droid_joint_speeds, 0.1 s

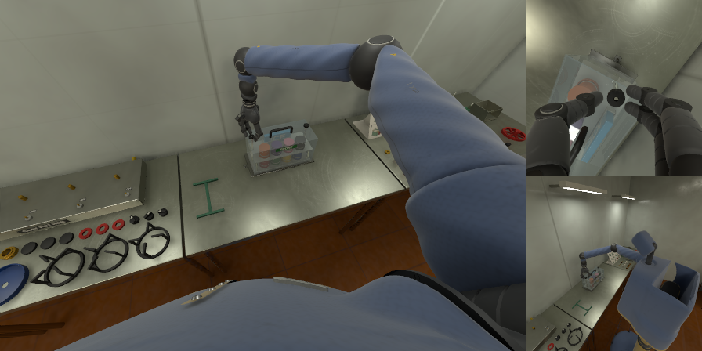R joints 88 12 -102 72 -78 2 110, 878 24 219, 0 0 -100, 76 65 0, 35, tips 0 -29 177, 15 28 178, -15 29 178. Torso joints 937. Base. Head -2 54. Camera 133 -7 893, 58 -2 -81, -4 -100 0

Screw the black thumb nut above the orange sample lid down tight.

[0.11, 0.01, -0.21, 0.08, 0.17, 0.14, -1.78, 0.76, 0.000, 0.000, 0.000, 0.000, 0.000, 0.000, 0.000, 0.000, 0.000, 0.000, 0.000, 0.000, 0.00, 0.00, 0.00]
